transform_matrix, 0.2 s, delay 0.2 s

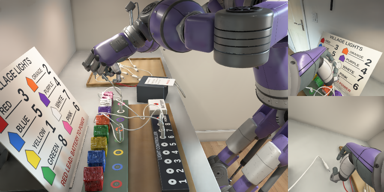R 551 -178 63, 0 0 -100, 78 -63 0, 16, tips 17 25 107, 17 69 108, 7 43 74, -10 40 66. L 570 158 229, 51 -43 -75, -65 -76 0, 0, tips 17 -35 107, 19 -56 109, 6 -45 63, -10 -43 56. Base. Camera 464 893 465, -4 -92 -40, -100 5 -1
right matrix: 0.632 0.775 0.002 0.551 0.775 -0.632 0.002 -0.178 0.002 0.000 -1.000 0.063; gripper: 0.016; thumb: 0.017 0.025 0.107; index: 0.017 0.069 0.108; middle: 0.007 0.043 0.074; ring: -0.010 0.040 0.066
left matrix: 0.569 -0.645 0.509 0.570 -0.485 -0.764 -0.426 0.158 0.664 -0.005 -0.748 0.229; gripper: 0.000; thumb: 0.017 -0.035 0.107; index: 0.019 -0.056 0.109; middle: 0.006 -0.045 0.063; ring: -0.010 -0.043 0.056
base: 0.000 0.000 0.000

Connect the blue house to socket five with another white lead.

right matrix: 0.896 0.444 -0.001 0.553 0.444 -0.896 -0.005 -0.177 -0.003 0.004 -1.000 0.027; gripper: 0.015; thumb: 0.017 0.026 0.106; index: 0.018 0.065 0.107
left thumb: 0.021 -0.057 0.093; index: 0.023 -0.034 0.093
